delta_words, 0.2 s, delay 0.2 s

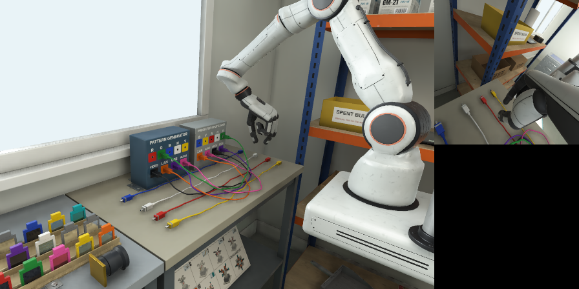R 195 313 1102, 3 99 15, 98 0 -22, 7, tips 21 46 177, 22 87 178, 9 62 105, -14 57 94, -30 56 84. Base. Camera 427, 2 30 95, 100 -6 0

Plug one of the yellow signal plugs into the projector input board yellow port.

R right 41 down 29 near 1 cw 17 close 1t501500500i499500500m500500500r500500500l500500500 B500500500
